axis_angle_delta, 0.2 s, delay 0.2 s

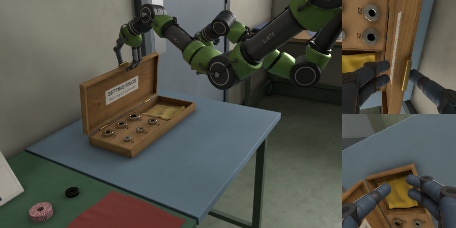R 635 -134 183, 27 0 -96, -93 25 -26, 23, tips 0 -21 145, 12 19 146, -12 20 146. L 811 105 250, 34 0 -94, 94 5 34, 27, tips 0 22 146, 12 -22 147, -12 -21 147. Base. Camera -41 1047 625, 52 -74 -43, -83 -55 -6

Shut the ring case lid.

right position: 0.0 0.0 0.0; gripper: 2.4; thumb: 0.0 0.0 0.0; index: 0.0 0.0 0.0; middle: 0.0 0.0 0.0
left position: -5.2 0.1 -0.8; rotation: 0.09 -1.00 0.00 2.9; gripper: 2.6; thumb: 0.0 0.0 -0.1; index: 0.0 0.0 0.0; middle: 0.0 0.0 0.1
base: 0.0 0.0 0.0
